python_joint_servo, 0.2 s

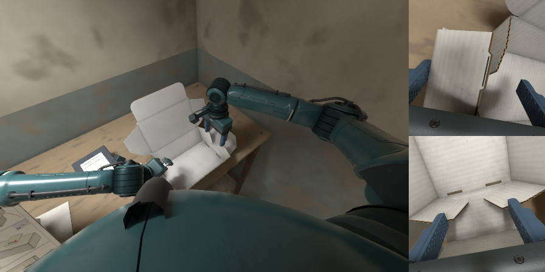R joints 59 34 -72 91 64 -89 -62, 480 -159 92, 1 1 -100, 91 41 1, 79. L joints 66 36 -107 120 27 -69 130, 388 77 60, 45 -14 -88, 39 -86 34, 110. Torso joints 469. Base. Camera 102 -19 590, 61 -16 -78, -25 -97 0
right.servo_j([1.022, 0.596, -1.250, 1.583, 1.123, -1.556, -1.076])
right.gripper.move(0.079)
left.servo_j([1.155, 0.621, -1.870, 2.097, 0.476, -1.210, 2.261])
left.gripper.move(0.110)
torso.move(0.469)
base.move(0.000, 0.000, 0.000)

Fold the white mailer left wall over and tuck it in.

right.servo_j([1.009, 0.589, -1.259, 1.578, 1.117, -1.550, -1.072])
right.gripper.move(0.063)
left.servo_j([1.158, 0.547, -1.846, 2.080, 0.456, -1.303, 2.295])
